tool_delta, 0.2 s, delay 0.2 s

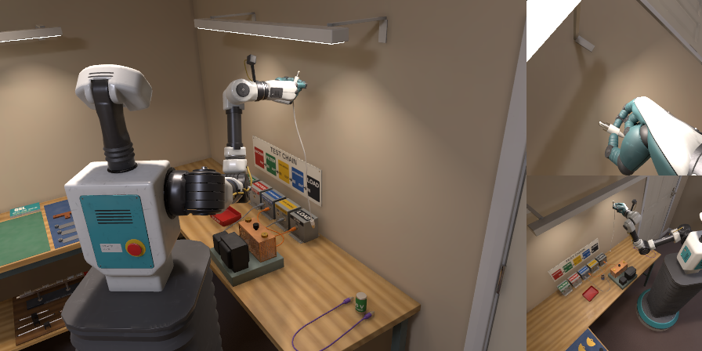R 98 299 1413, 52 -3 86, 84 19 -50, 2, tips 18 35 105, 18 58 107, 7 45 63, -10 43 56, -22 42 51. Base. Camera 997, -3 41 91, 100 6 0

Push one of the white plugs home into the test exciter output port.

R500500500500500500498t503515492i503485490m500499501r500500500l500500500 B500500500
